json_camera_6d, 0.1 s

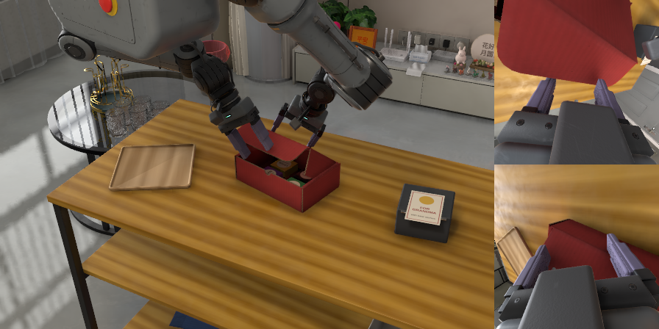R 122 -76 1639, -32 55 77, 87 49 1, 94. L 22 -40 1482, 51 81 27, 74 -26 -62, 64. Base. Camera 933, -4 -84 -54
{"right": {"position": [0.122, -0.076, 1.639], "rotation": [0.368, -0.676, 0.638, 0.874, 0.487, 0.012], "gripper": 0.094}, "left": {"position": [0.022, -0.040, 1.482], "rotation": [0.433, -0.522, 0.735, 0.741, -0.259, -0.620], "gripper": 0.064}, "base": [0.000, 0.000, 0.000]}

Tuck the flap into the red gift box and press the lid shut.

{"right": {"position": [0.121, -0.076, 1.639], "rotation": [0.368, -0.676, 0.638, 0.873, 0.487, 0.012], "gripper": 0.094}, "left": {"position": [0.029, -0.032, 1.495], "rotation": [0.448, -0.524, 0.725, 0.735, -0.246, -0.632], "gripper": 0.063}, "base": [0.000, 0.000, 0.000]}
